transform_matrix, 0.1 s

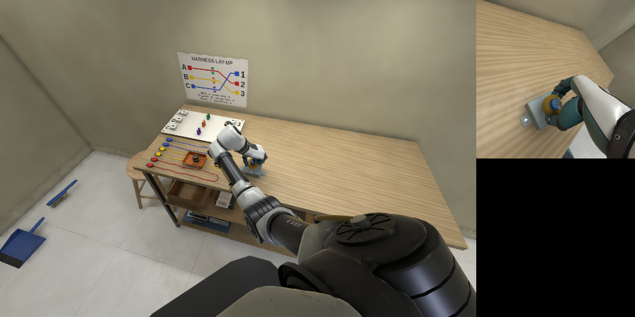R 492 -384 65, 1 0 -100, -25 -97 0, 40, tips 16 19 124, 24 75 125, 6 74 125, -10 43 56, -22 42 51. Base. Head -31 48. Camera 60 -43 714, 56 -34 -75, -52 -85 0
matrix: 0.969 -0.247 0.009 0.492 -0.247 -0.969 0.001 -0.384 0.008 -0.003 -1.000 0.065; gripper: 0.040; thumb: 0.016 0.019 0.124; index: 0.024 0.075 0.125; middle: 0.006 0.074 0.125; ring: -0.010 0.043 0.056; little: -0.022 0.042 0.051
base: 0.000 0.000 0.000
head: -0.546 0.845

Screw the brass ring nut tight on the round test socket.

matrix: 0.752 -0.660 0.009 0.492 -0.660 -0.752 -0.001 -0.386 0.007 -0.005 -1.000 0.065; gripper: 0.025; thumb: 0.017 0.046 0.117; index: 0.022 0.062 0.123; middle: 0.006 0.061 0.121; ring: -0.010 0.042 0.056; little: -0.021 0.041 0.051
head: -0.544 0.846
